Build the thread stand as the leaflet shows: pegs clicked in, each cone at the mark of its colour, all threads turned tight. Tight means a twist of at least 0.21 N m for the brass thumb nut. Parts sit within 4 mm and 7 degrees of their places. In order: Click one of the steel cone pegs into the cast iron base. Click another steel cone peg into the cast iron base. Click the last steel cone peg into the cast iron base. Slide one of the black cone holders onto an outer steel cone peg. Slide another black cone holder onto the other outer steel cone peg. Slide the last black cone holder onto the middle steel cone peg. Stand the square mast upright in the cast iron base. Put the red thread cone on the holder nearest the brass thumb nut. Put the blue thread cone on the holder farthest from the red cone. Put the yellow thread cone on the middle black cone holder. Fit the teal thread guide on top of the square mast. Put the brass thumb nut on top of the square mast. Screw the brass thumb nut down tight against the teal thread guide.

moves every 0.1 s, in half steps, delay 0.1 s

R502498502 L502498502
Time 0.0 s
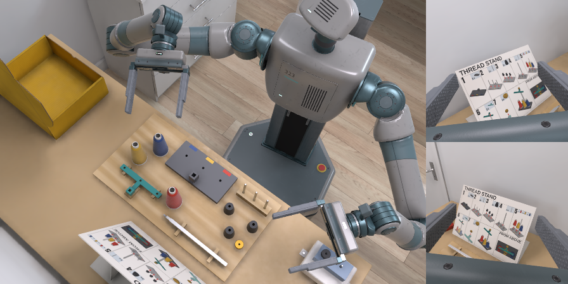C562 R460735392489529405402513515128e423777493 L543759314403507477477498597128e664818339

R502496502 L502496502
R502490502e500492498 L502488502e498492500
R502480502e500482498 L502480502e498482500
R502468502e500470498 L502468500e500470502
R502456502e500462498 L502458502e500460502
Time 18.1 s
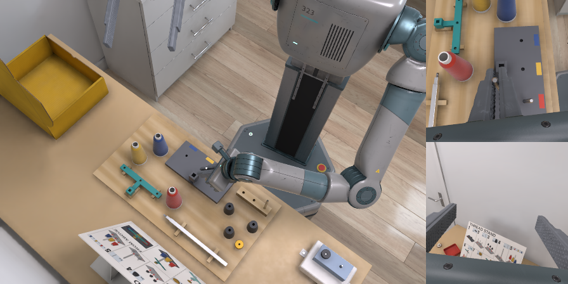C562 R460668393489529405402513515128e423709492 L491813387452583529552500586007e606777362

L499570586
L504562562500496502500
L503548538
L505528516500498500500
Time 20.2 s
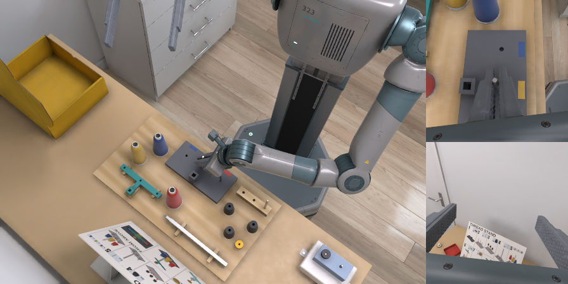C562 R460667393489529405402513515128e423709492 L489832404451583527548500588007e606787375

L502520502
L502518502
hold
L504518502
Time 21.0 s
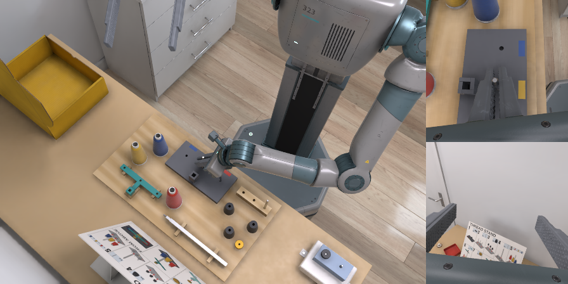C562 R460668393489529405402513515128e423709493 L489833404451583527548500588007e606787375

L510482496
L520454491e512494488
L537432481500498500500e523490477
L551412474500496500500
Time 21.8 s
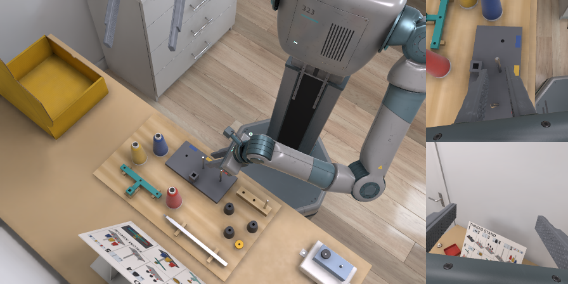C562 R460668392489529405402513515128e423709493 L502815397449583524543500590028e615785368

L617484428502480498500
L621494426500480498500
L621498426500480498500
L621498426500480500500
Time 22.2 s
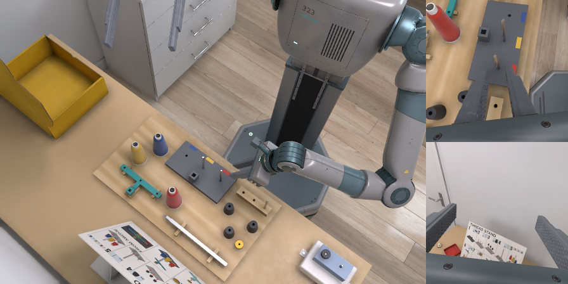C562 R460667392489529405402513515128e423709493 L524812383447583517531500595028e640782362

L621498426500480500500
L619500426500480500500
L617504426500482500500
L608510432500486500500
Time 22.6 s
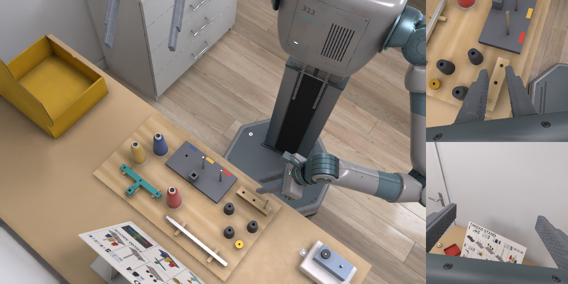C562 R460667392489529405402513515128e423709493 L544812370445583511519500598028e664777362

L574520449500490500500
L539528469
L512524488
hold
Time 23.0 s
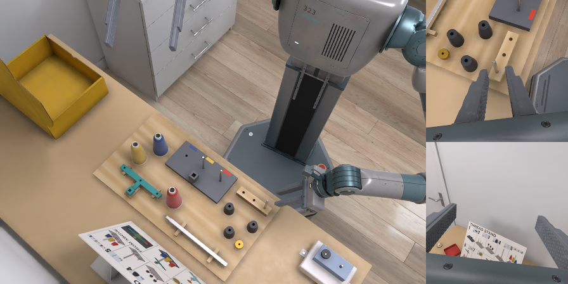C562 R460667392489529405402513515128e423709493 L554815363445583509515499599028e675773363

hold
hold
hold
L494510502
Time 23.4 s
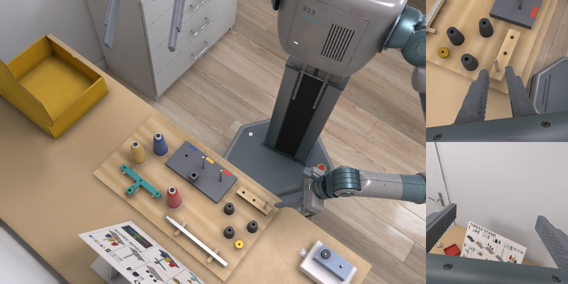C562 R460668392489529405402513515128e423709493 L554816363445583509515499599028e675773363

L484524505
L468546507498500500500
L458564508
L454570510
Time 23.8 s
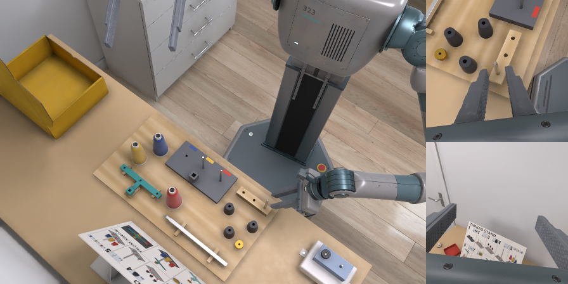C562 R460667392489529405402513515128e423709493 L549823364445583508515500599028e671777365

L458566508
L468552507
L478538505
L488520504
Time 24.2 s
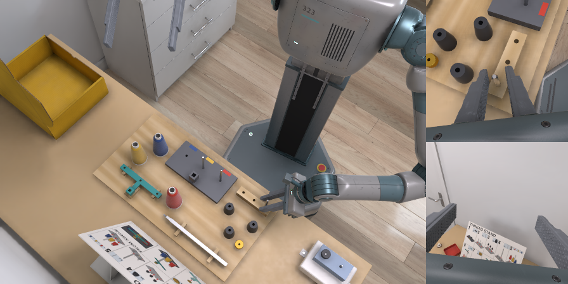C562 R460668392489529405402513515128e423709493 L543832365445583508515500599028e665781368

hold
hold
hold
L502498500500500500472
hold
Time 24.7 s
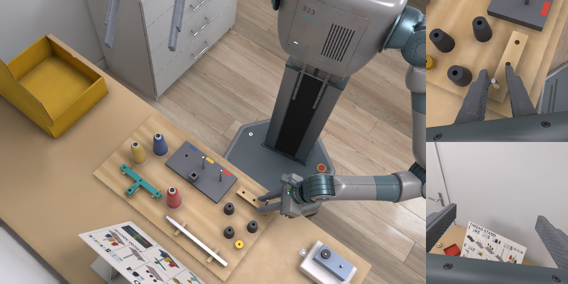C562 R460668392489529405402513515128e423709493 L542834365445583508515500599028e664783369

hold
hold
L504496502
L504484502
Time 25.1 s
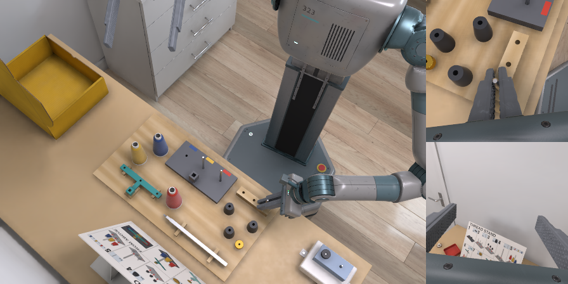C562 R460668392489529405402513515128e423709493 L542834365445583508515500599007e663783369

L502466502
L496446500500502500500
L482432501
L448432496500506500500
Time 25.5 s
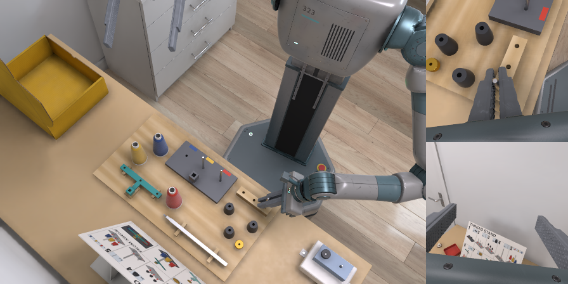C562 R460667392489529405402513515128e423709493 L541828365445583508515501599007e663782368

L410438493500510502500
L382454498500512500500
L372464511500514500500
L371476531500514500500
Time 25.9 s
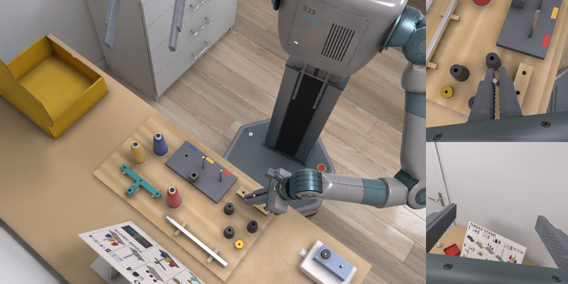C562 R460668392489529405402513515128e423709493 L526819364446583511521500598007e649781361

L376482547500514502500
L382488564500514502500
L387490574498514502500
L393496584498516500500
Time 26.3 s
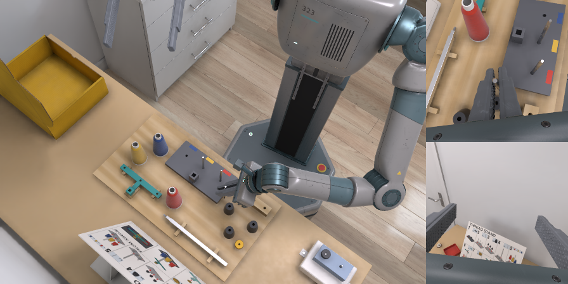C562 R460668393489529405402513515128e423709493 L504816372447583517529500596007e626780360

L397500588500516500500e383500538
L403506596500516500500
L412510603500514502500
L428518613500514502500
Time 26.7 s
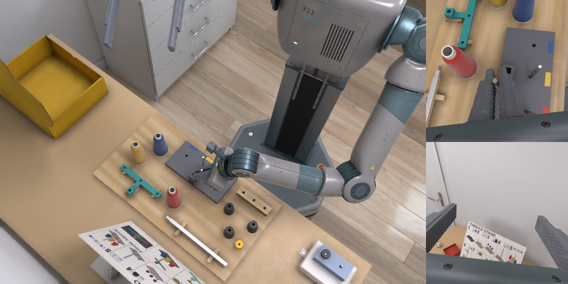C562 R460668392489529405402513515128e423709493 L486817387449583521538500592007e606780366

L444528620500514502500
L462536619500512502500
L476542611500510502500
L487544585500508500500
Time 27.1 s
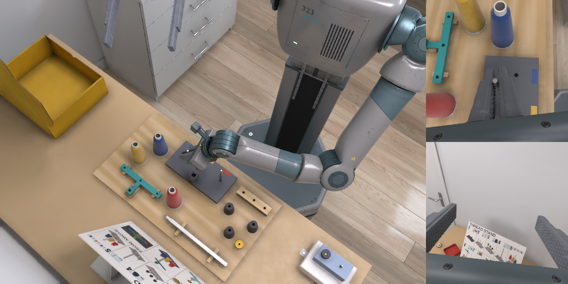C562 R460668393489529405402513515128e423709492 L476822407450583525546500589007e593782375

L496540554
L499524526
hold
hold
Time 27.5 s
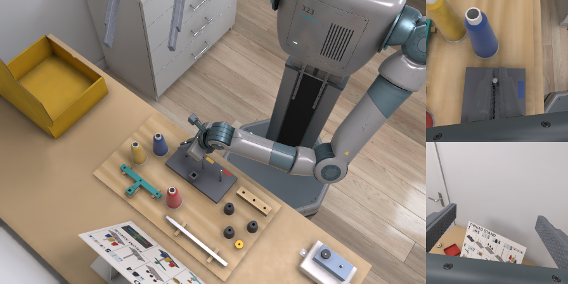C562 R460668393489529405402513515128e423709492 L474829416451583527548500588007e590784382

hold
hold
L504490500500500502500
L506484498
L506484498
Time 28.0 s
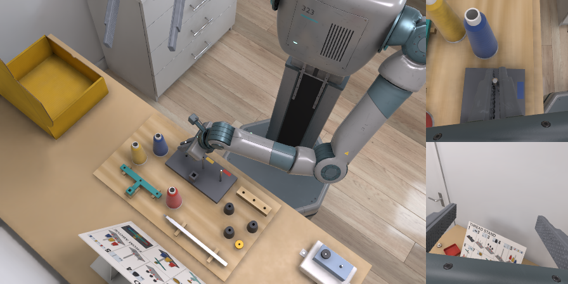C562 R460668393489529405402513515128e423709492 L474828416451583527548500588007e590784382

hold
hold
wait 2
L504502502500500498500
L504506502498500496500
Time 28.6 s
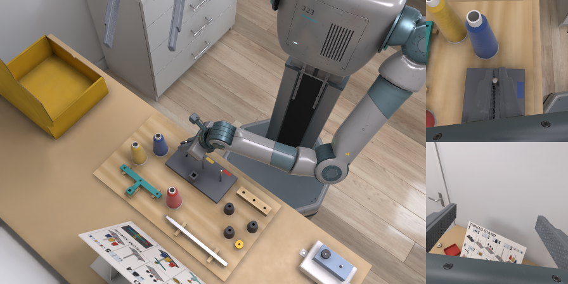C562 R460668393489529405402513515128e423709492 L474827416451583527548500588007e591784382

L504510502
L502510500
L502508500
L502508502
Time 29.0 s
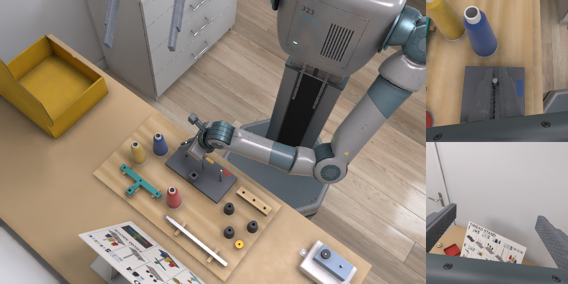C562 R460668393489529405402513515128e423709492 L474829416452584526548500588007e590784382

L504510502
L504510502
L504510500
L504514500
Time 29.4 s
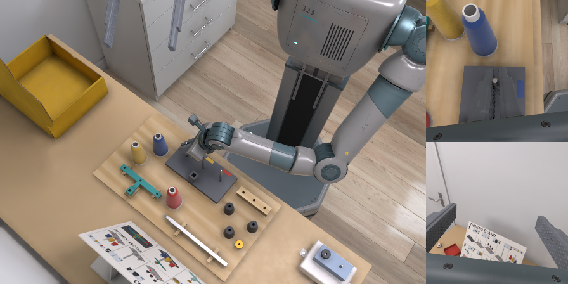C562 R460667393489529405402513515128e423709492 L475830416452584526548500588007e590784382

L504518500
L504522500
L502526500e503508514
L504530500
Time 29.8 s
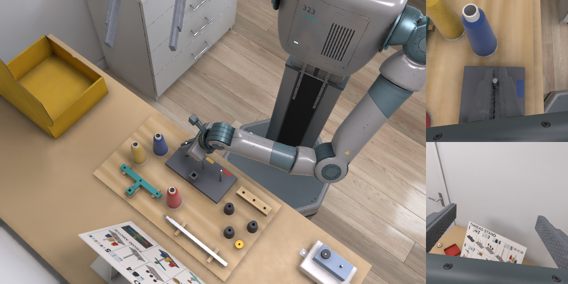C562 R461667393489529405402513515128e423709492 L475830416452584526548500588007e590784382

L502500500e498498498
hold
hold
L502498500500500500500
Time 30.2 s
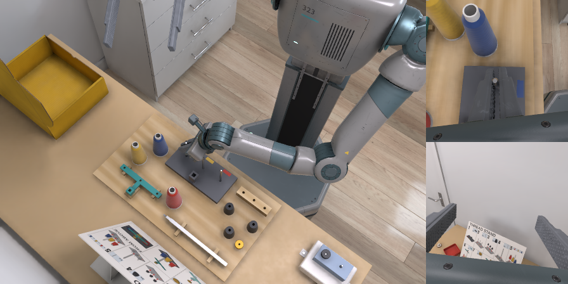C562 R460668393489529405402513515128e423709493 L474830416452584526548500588007e590784382

hold
hold
L506500502
L506504502
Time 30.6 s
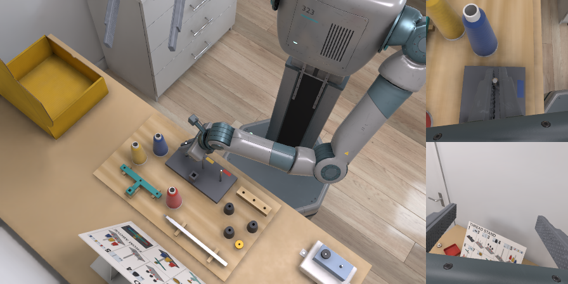C562 R460667393489529405402513515128e423709492 L474830416452584526548500588007e590784382

L506506500
L506510500
L506514500
L506520500
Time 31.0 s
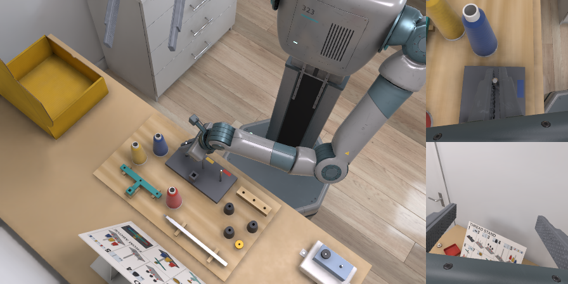C562 R460667393489529405402513515128e423709492 L475830416451583526548501588007e591784382

L506524500
L506528500
L506532500
L506536500
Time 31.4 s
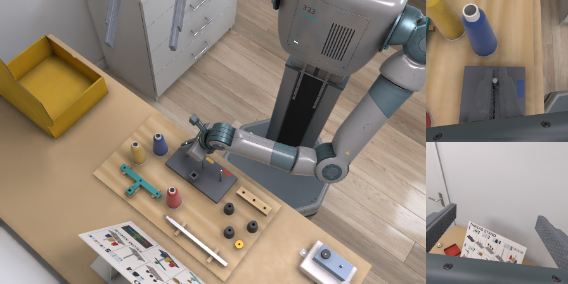C562 R461667393489529405402513515128e423709492 L475830416451583526548501588007e591784382

L506538500
L502500500500500500500
L504498500
L504498500500500498500
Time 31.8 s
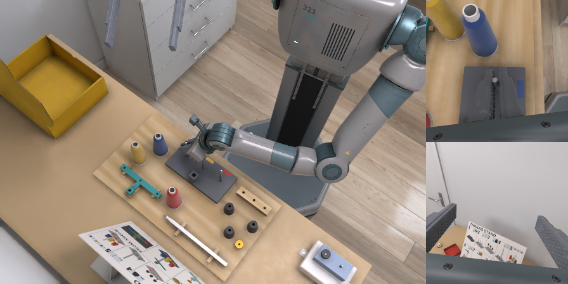C562 R460668393489529405402513515128e423709493 L474830416451583526548501588007e591784382

hold
hold
hold
L506498502
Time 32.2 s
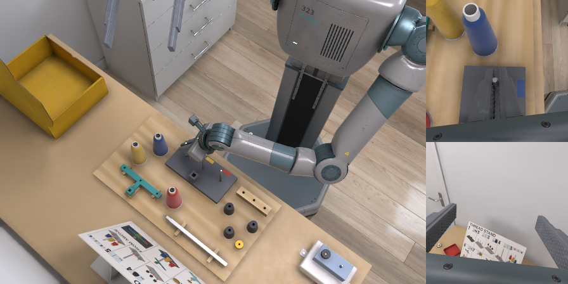C562 R460667393489529405402513515128e423709492 L475830416451583526548500588007e591784382

L506500500
L506504500498500498500
L506508500
L506512500
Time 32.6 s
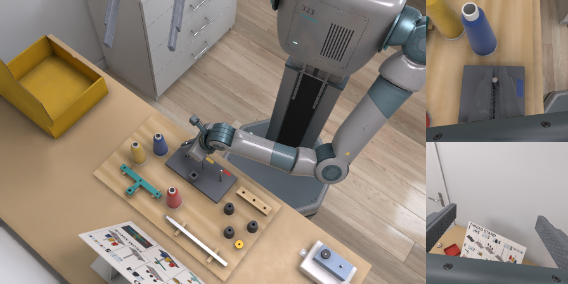C562 R460667393489529405402513515128e423709492 L475830416452584526548500588007e591784382

L506516500
L506520500
L506524500
L506528500
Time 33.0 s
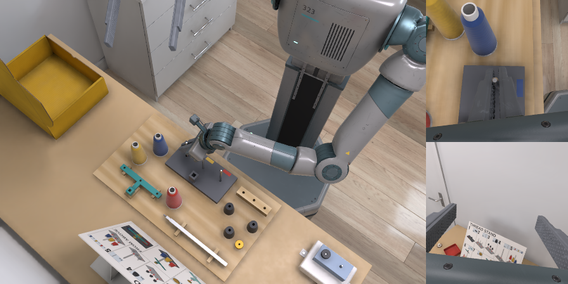C562 R460667393489529405402513515128e423709492 L475830416451583526548501588007e591784382

L506534500
L506536500
hold
L506536500
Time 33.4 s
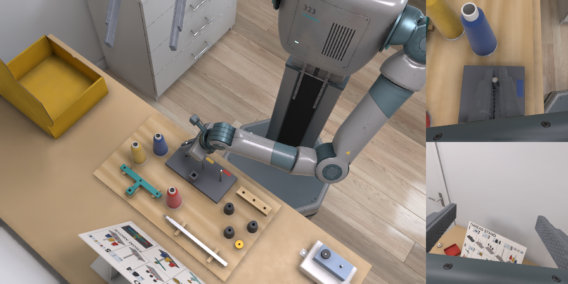C562 R461667393489529405402513515128e423709493 L475830416451583526548501588007e591784382

hold
hold
hold
L508514500
L508496502
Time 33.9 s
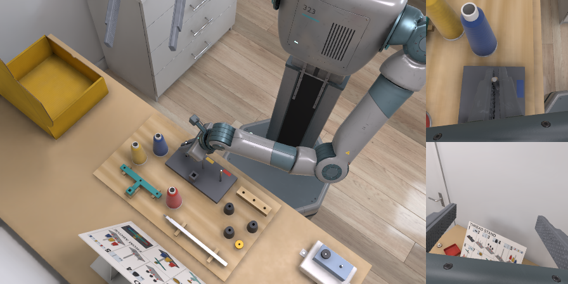C562 R460667393489529405402513515128e423709493 L475831416451583526548501588007e590784382

L504490500502500500500
L500488500504500504500
hold
L500492502
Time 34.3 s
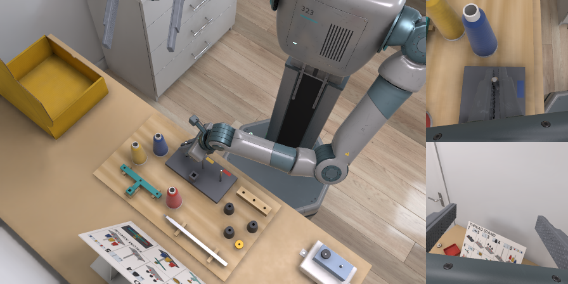C562 R460668392489529405402513515128e423709492 L474830416451583527548500588007e591784382

hold
hold
hold
hold
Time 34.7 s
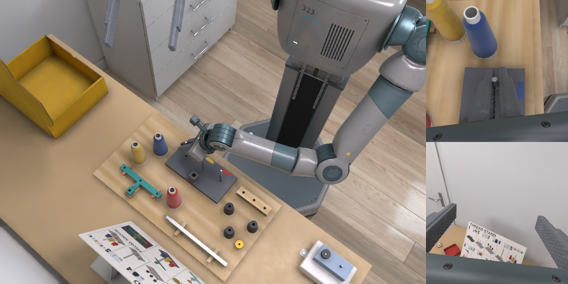C562 R460667393489529405402513515128e423709492 L474829416450582527548500588007e591784382

hold
L502498500500500502500
L500500500502500504500
L498502502
L500506502
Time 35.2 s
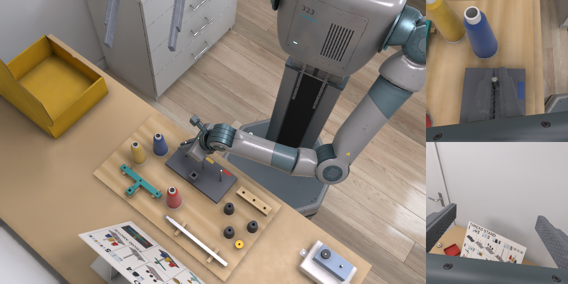C562 R460667393489529405402513515128e423709492 L474829416449582528548500588007e592785382

L502508502
L502510500
L502512500
L502512500
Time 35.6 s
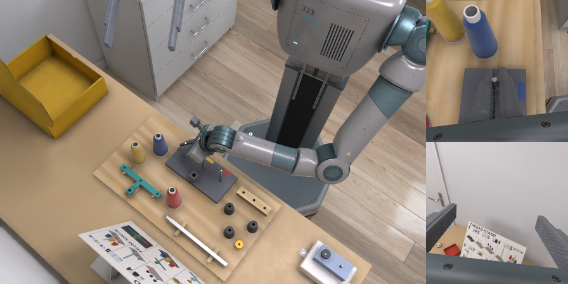C562 R460668393489529405402513515128e423709492 L474831416449581528548500588007e592785382

L504512502
L504512500
L504516500
L504518500
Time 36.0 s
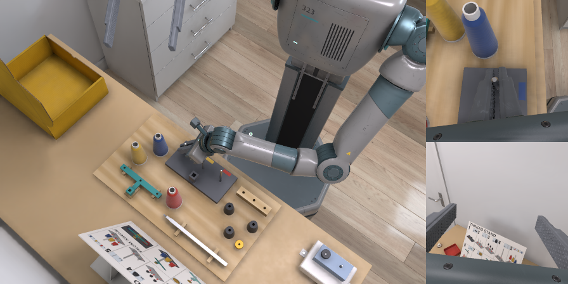C562 R460667393489529405402513515128e423709492 L474832416448581528548500588007e592785382

L504520500
L504520500
L504520500
hold
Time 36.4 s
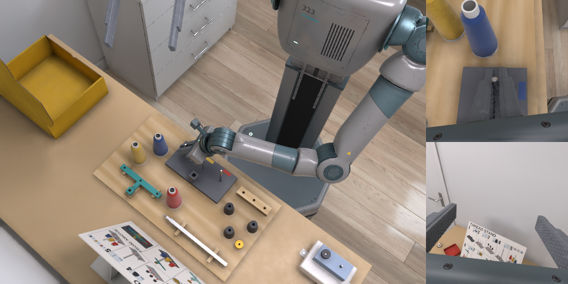C562 R460667393489529405402513515128e423709492 L474833416448581528548500588007e592785383

hold
L504510500500500500540
L506500500500500500540
L512484496500500500540
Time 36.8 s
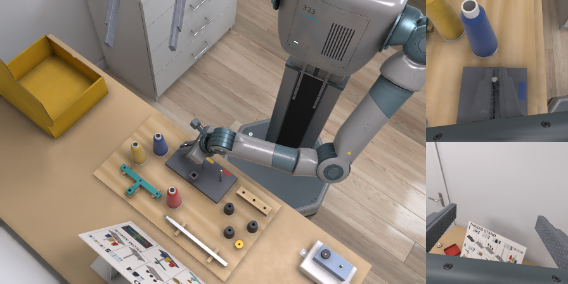C562 R460668393489529405402513515128e423709493 L474834416449581528548500588025e593786383

L520456491500500502518
L541438476500498500500
L559422464
L572416443500496500500e552490448
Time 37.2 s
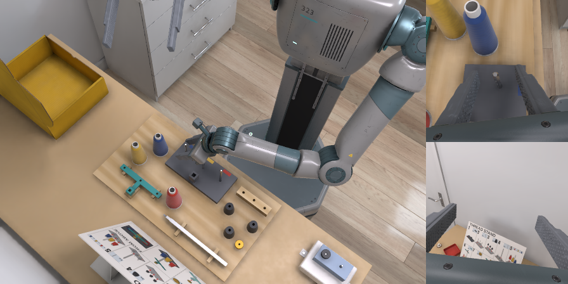C562 R460668393489529405402513515128e423709492 L476829415448581528548500588058e595785380

L579418427500494500500
L583430415500492498500
L585440405500490498500
L586458401500490498500
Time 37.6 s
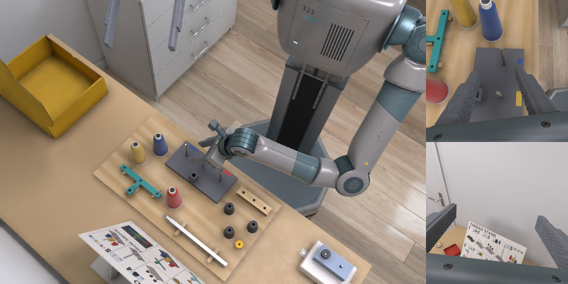C562 R460667392489529405402513515128e423709492 L489816403447581526545500590058e606784370

L588476395500490498500
L588500397500490498500
L588522397500490498500
L584544401500490498500
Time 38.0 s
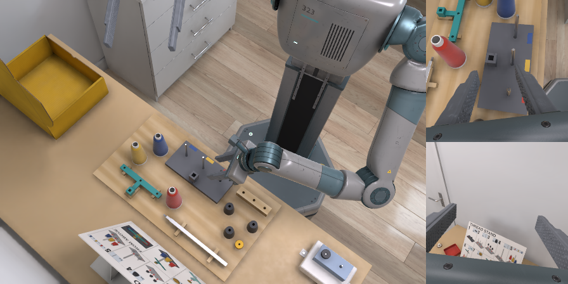C562 R460667392489529405402513515128e423709493 L504811386447582523539500592058e621780361

L581560405498492500500
L571572411498492500500
L561576422500492500500
L538570447
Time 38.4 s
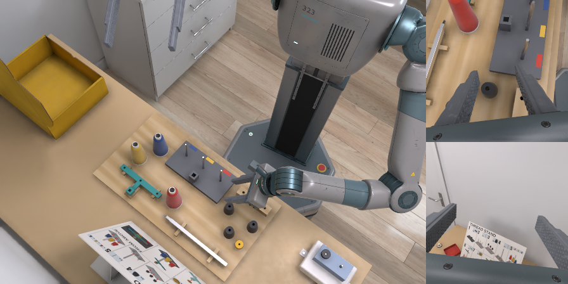C562 R460667392489529405402513515128e423709493 L518820369446582519534500594058e638779358

L515554469
L500532492
L498514498
hold
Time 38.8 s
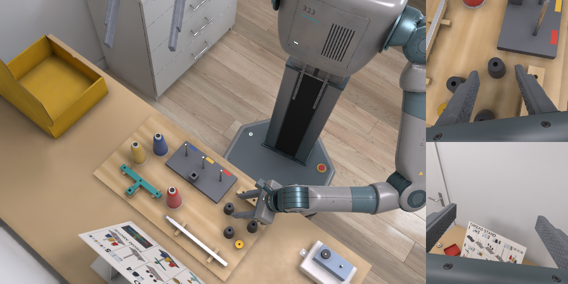C562 R460667392489529405402513515128e423709493 L522830362446582519532499595058e643780359

hold
hold
L494510504498500500500
L484522507
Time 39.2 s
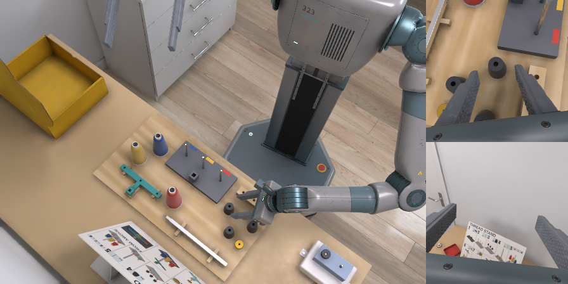C562 R460667393489529405402513515128e423709493 L522831362446582519532500595058e643780359

L472540513
L466550513
L470548513
L476536511
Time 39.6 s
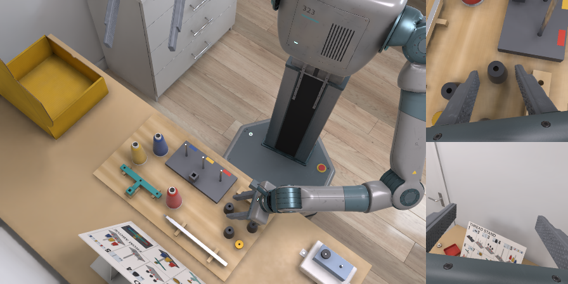C562 R460668393489529405402513515128e423709493 L518837364446582518532500595058e639782362

L488520506
hold
hold
hold
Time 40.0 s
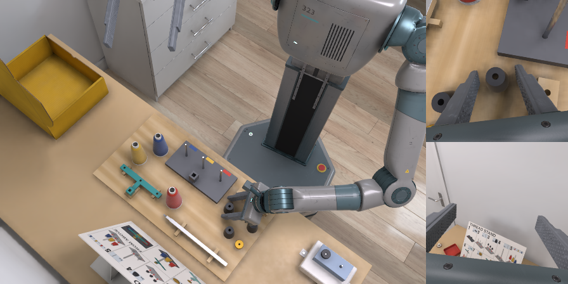C562 R460668392489529405402513515128e423709493 L514842365446582518532500595058e636783364

L502498500500498500460
L502498500500500500460
L502498500500500500460
hold
hold
